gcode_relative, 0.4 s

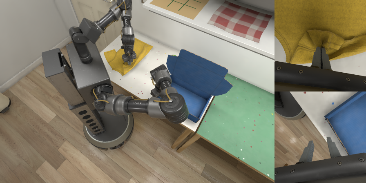R 401 -270 136, 0 0 -100, 98 17 0, 37. L 361 175 35, 0 11 -99, 100 3 1, 2. Base. Camera 84 -675 1060, 19 47 -86, 92 -40 -1

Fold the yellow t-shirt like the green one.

T2 G91 G1 X5.0 Y-10.4 Z22.8 A-12.4 B-0.1 C-0.5 S0.0
